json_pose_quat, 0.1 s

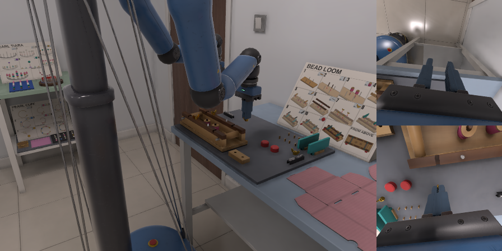R 459 -26 105, 0 0 -100, -5 100 0, 2. L 583 373 120, 0 0 -100, 100 -6 0, 29. Base. Camera -270 -829 515, 46 80 -39, 86 -51 -2
{"right": {"position": [0.459, -0.026, 0.105], "rotation": [0.001, -0.025, 1.000, 0.000], "gripper": 0.002}, "left": {"position": [0.583, 0.373, 0.120], "rotation": [0.001, 0.729, 0.685, 0.001], "gripper": 0.029}, "base": [0.000, 0.000, 0.000]}

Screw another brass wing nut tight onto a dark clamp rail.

{"right": {"position": [0.441, -0.010, 0.112], "rotation": [0.001, -0.100, 0.995, -0.001], "gripper": 0.000}}
